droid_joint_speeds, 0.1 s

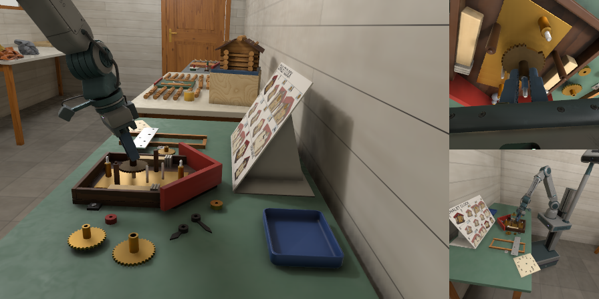R joints 23 28 36 123 -51 20 46, 541 65 898, 33 5 -94, -13 99 1, 15. Torso joints 496. Base. Camera 414 -680 1186, 41 84 -35, 90 -42 5

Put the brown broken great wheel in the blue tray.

[0.42, -0.21, 0.49, -0.12, 0.54, 0.35, -0.51, 1.00, 0.000, 0.000, 0.000, 0.00]
